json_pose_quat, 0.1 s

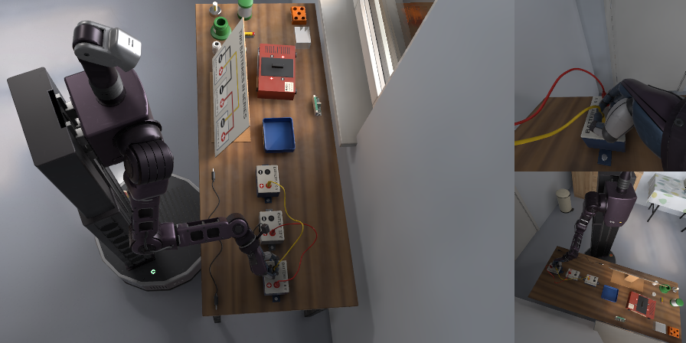R 312 -461 75, 67 -38 -64, -51 -86 -2, 0, tips 16 29 89, 16 42 91, 6 38 53, -8 35 48, -18 34 43. Base. Camera 56 -622 1503, 22 31 -92, 90 -43 7
{"arm": {"position": [0.312, -0.461, 0.075], "rotation": [0.102, 0.871, -0.245, 0.414], "gripper": 0.000, "thumb": [0.016, 0.029, 0.089], "index": [0.016, 0.042, 0.091], "middle": [0.006, 0.038, 0.053], "ring": [-0.008, 0.035, 0.048], "little": [-0.018, 0.034, 0.043]}, "base": [0.000, 0.000, 0.000]}

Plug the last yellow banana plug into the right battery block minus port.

{"arm": {"position": [0.311, -0.461, 0.076], "rotation": [0.101, 0.872, -0.247, 0.410], "thumb": [0.017, 0.045, 0.081], "index": [0.020, 0.026, 0.079]}}
